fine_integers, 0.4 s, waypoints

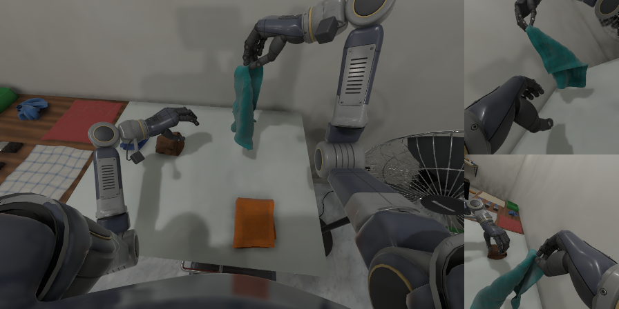R 541 -8 1187, 9 41 -91, 44 80 41, 0, tips 19 44 122, 20 61 126, 4 54 124, -13 52 121, -28 53 110. L 487 193 972, 38 -45 -81, -52 62 -59, 60, tips 14 -10 125, 21 -84 126, 4 -84 125, -13 -85 122, -28 -86 109. Base. Head 5 57. Camera 103 7 1431, 54 5 -84, 9 -100 0
54093,-813,118720,-7140,-29697,-6757,0,1875,4403,12187,2012,6061,12588,392,5379,12402,-1296,5191,12117,-2783,5333,10951,48661,19297,97190,-9630,26327,-8604,5971,1439,-963,12452,2110,-8423,12557,432,-8446,12509,-1279,-8467,12169,-2791,-8646,10926,0,0,0,862,9938

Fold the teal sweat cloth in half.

53918,-152,118699,-4863,-29732,-6675,0,1796,6064,11446,1982,4417,11979,433,4936,12185,-1296,5184,12118,-2776,5329,10952,48695,19274,97210,-9621,26335,-8594,6017,1452,-930,12453,2106,-8442,12557,436,-8465,12512,-1275,-8487,12170,-2779,-8644,10927,3,3,1,855,9938
